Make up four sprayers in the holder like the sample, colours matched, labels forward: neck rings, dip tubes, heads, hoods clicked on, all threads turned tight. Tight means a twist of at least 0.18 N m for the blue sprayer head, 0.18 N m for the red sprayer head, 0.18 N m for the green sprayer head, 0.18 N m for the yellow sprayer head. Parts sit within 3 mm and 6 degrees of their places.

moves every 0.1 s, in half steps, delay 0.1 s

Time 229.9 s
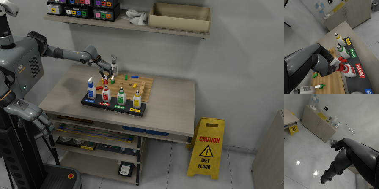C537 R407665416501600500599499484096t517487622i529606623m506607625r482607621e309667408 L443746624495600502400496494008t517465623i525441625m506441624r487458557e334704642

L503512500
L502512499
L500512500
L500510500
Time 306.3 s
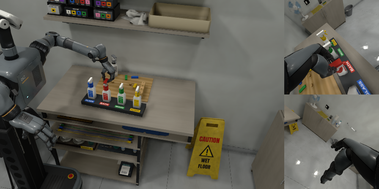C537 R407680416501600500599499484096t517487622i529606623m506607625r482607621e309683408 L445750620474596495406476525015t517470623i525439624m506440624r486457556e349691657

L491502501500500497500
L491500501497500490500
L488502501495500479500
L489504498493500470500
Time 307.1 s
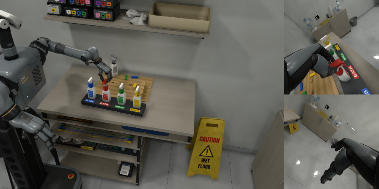C537 R407680416501600500599499484096t517487622i529606623m506607625r482607621e309683408 L442752620499599489403501525015t517470623i525439624m506440624r486457556e333700652

L502506499
hold
L498500501
hold
L501502502t504464484
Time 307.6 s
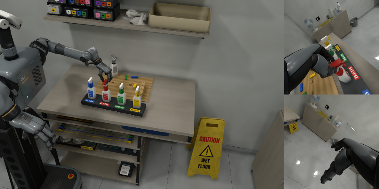C537 R407680416501600500599499484096t517487622i529606623m506607625r482607621e309683408 L442752620499599490403502525015t517470623i525439624m506440624r486457556e333700652

hold
hold
hold
hold
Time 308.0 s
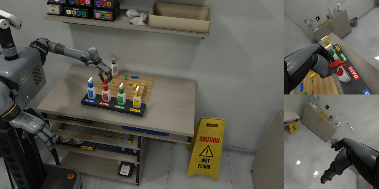C537 R407680416501600500599499484096t517487622i529606623m506607625r482607621e309683408 L443752620499599489403501525015t517470623i525439624m506440624r486457556e333700652

L500508500
L500512500
L498516501
L498520501
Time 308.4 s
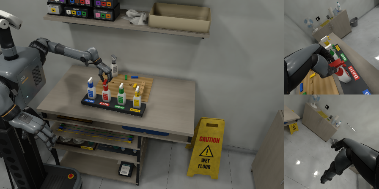C537 R407680416501600500599499484096t517487622i529606623m506607625r482607621e309683408 L443752620499599490403502525014t517470623i525439624m506440624r486457556e333700652

L498524501
L500524503
L500524503
hold
hold
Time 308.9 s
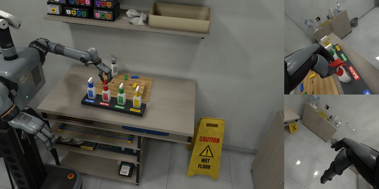C537 R406680416501600500599499484096t517487622i529606623m506607625r482607621e309683408 L443752620500599490403503525014t517471623i525439624m506440624r486457556e333701652

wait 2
L498512501
L498500501
L500496503498504501500
L501492504500506500500
L500490503500504500500
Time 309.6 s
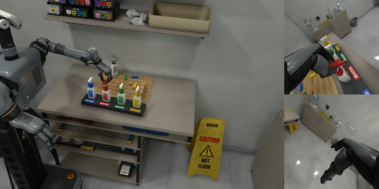C537 R407680416501600500599499484096t517487622i529606623m506607625r482607621e309683408 L443752620499599489404501526015t517471623i525439624m506440624r486457556e333700652

L499490498
L499494498
hold
hold
